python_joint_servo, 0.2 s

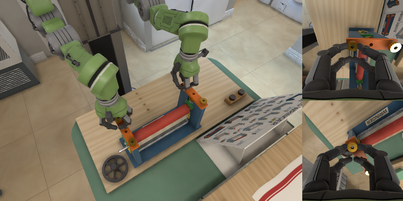R joints -6 -1 80 36 116 153 62, 540 -146 232, 0 0 -100, 49 87 0, 20, tips 18 -18 147, 18 18 146, -18 9 143, -18 -9 143. L joints -7 -8 89 32 119 149 -54, 523 145 233, 0 0 -100, 100 0 0, 19, tips 18 17 147, 18 -18 146, -18 -8 142, -18 6 142. Torso joints 831. Base. Camera 851 -181 800, -48 26 -83, 51 86 -3
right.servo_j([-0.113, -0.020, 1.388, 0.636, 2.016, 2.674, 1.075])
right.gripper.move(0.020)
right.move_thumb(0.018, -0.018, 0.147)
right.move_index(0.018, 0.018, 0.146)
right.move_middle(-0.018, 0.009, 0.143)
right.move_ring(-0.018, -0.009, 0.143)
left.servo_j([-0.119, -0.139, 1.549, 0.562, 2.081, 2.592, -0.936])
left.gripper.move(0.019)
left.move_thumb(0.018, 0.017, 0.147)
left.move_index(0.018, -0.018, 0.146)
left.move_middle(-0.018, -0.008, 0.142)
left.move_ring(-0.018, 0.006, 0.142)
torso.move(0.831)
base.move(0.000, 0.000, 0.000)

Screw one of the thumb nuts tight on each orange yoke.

right.servo_j([-0.101, -0.058, 1.414, 0.646, 2.019, 2.674, 1.581])
right.gripper.move(0.005)
right.move_thumb(0.018, -0.008, 0.143)
right.move_index(0.018, 0.005, 0.142)
right.move_middle(-0.018, 0.006, 0.142)
right.move_ring(-0.018, -0.005, 0.142)
left.servo_j([-0.113, -0.188, 1.560, 0.612, 2.061, 2.618, -1.478])
left.gripper.move(0.005)
left.move_thumb(0.018, 0.009, 0.145)
left.move_index(0.019, -0.008, 0.144)
left.move_middle(-0.018, -0.010, 0.144)
left.move_ring(-0.018, 0.008, 0.144)
torso.move(0.832)
